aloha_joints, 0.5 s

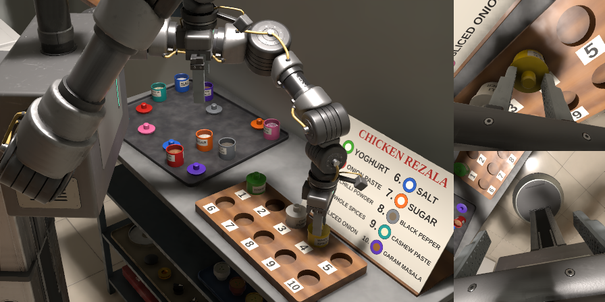R joints 146 1 -94 111 -60 50 -147, 315 24 498, 0 0 -100, 0 -100 0, 110. L joints 87 6 -115 69 -65 6 137, 581 99 78, 0 0 -100, -31 -95 0, 34. Torso joints 827. Base. Camera 418 -1132 1110, -4 83 -56, 100 4 0
[1.514, 0.102, -2.005, 1.203, -1.136, 0.099, 2.394, 0.31, 2.553, 0.019, -1.632, 1.941, -1.050, 0.876, -2.573, 1.00, 0.827, 0.000, 0.000, 0.000]

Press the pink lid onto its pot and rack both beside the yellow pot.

[1.610, 0.261, -1.959, 1.524, -1.192, 0.054, 2.523, 0.31, 2.544, 0.014, -1.632, 1.948, -1.046, 0.864, -2.564, 1.00, 0.831, 0.000, 0.000, 0.000]
